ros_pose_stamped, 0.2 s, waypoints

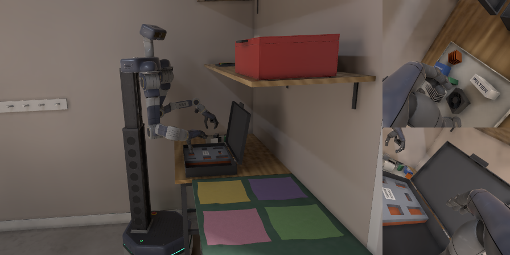R 355 -302 202, 29 44 -85, 47 70 53, 96, tips 15 -12 123, 21 106 124, 4 106 125, -13 107 122, -28 104 102. L 398 361 133, 2 17 -99, -99 14 0, 46, tips 15 -16 124, 24 -77 126, 7 -78 125, -10 -40 66, -21 -39 60. Base. Camera 544 -1938 721, -13 96 -25, 99 12 -4
right_pose: {position: {x: 0.3545, y: -0.3016, z: 0.2025}, orientation: {x: 0.279, y: 0.920, z: 0.264, w: 0.080}}
right_gripper: {position: 0.0960}
right_thumb: {thumb_x: 0.0149, thumb_y: -0.0120, thumb_z: 0.1231}
right_index: {index_x: 0.0211, index_y: 0.1057, index_z: 0.1242}
right_middle: {middle_x: 0.0040, middle_y: 0.1063, middle_z: 0.1253}
right_ring: {ring_x: -0.0125, ring_y: 0.1067, ring_z: 0.1216}
right_little: {little_x: -0.0281, little_y: 0.1044, little_z: 0.1022}
left_pose: {position: {x: 0.3980, y: 0.3615, z: 0.1335}, orientation: {x: -0.655, y: 0.751, z: 0.056, w: 0.065}}
left_gripper: {position: 0.0464}
left_thumb: {thumb_x: 0.0152, thumb_y: -0.0162, thumb_z: 0.1244}
left_index: {index_x: 0.0241, index_y: -0.0775, index_z: 0.1260}
left_middle: {middle_x: 0.0068, middle_y: -0.0777, middle_z: 0.1255}
left_ring: {ring_x: -0.0098, ring_y: -0.0399, ring_z: 0.0661}
left_little: {little_x: -0.0210, little_y: -0.0390, little_z: 0.0595}
base: {forward: 0.0000, left: 0.0000, turn_left: 0.000}

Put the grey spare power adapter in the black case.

right_pose: {position: {x: 0.3544, y: -0.3017, z: 0.2025}, orientation: {x: 0.279, y: 0.920, z: 0.264, w: 0.080}}
left_pose: {position: {x: 0.4030, y: 0.4024, z: 0.1235}, orientation: {x: -0.673, y: 0.736, z: 0.049, w: 0.058}}
left_gripper: {position: 0.0463}
left_thumb: {thumb_x: 0.0153, thumb_y: -0.0160, thumb_z: 0.1244}
left_index: {index_x: 0.0241, index_y: -0.0775, index_z: 0.1259}
left_ring: {ring_x: -0.0098, ring_y: -0.0401, ring_z: 0.0657}
left_little: {little_x: -0.0208, little_y: -0.0389, little_z: 0.0595}
base: {forward: 0.0002, left: 0.0001, turn_left: 0.000}
